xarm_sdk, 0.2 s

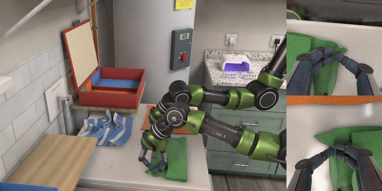R 601 -82 17, 0 0 -100, -100 1 0, 0, tips 0 -8 142, 12 9 145, -12 9 145. L 608 88 17, 0 0 -100, 100 0 0, 0, tips 0 8 142, 12 -8 144, -12 -8 144. Base. Camera 561 791 628, 11 -90 -42, -99 -13 1
right.set_servo_cartesian([601.2, -81.6, 16.8, -179.8, 0.0, -90.4])
right.set_gripper_position(0)
right.move_thumb(0.0, -7.7, 142.1)
right.move_index(11.5, 8.8, 144.5)
right.move_middle(-11.5, 8.5, 144.8)
left.set_servo_cartesian([608.4, 88.4, 16.6, 179.8, 0.1, 89.7])
left.set_gripper_position(0)
left.move_thumb(0.0, 7.8, 142.3)
left.move_index(11.5, -8.1, 144.4)
left.move_middle(-11.5, -8.4, 144.4)
base.move(0.0, 0.0, 0.0)

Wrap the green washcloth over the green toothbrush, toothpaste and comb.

right.set_servo_cartesian([600.2, -82.4, 19.0, -180.0, 0.0, -90.2])
right.move_thumb(0.0, 0.8, 138.3)
right.move_index(11.5, 1.9, 141.6)
right.move_middle(-11.5, 1.8, 142.4)
left.set_servo_cartesian([607.2, 89.2, 18.8, 180.0, 0.1, 89.8])
left.move_thumb(0.0, -0.5, 138.8)
left.move_index(11.5, -1.5, 142.0)
left.move_middle(-11.5, -2.3, 141.9)
base.move(0.1, -0.1, 0.0)
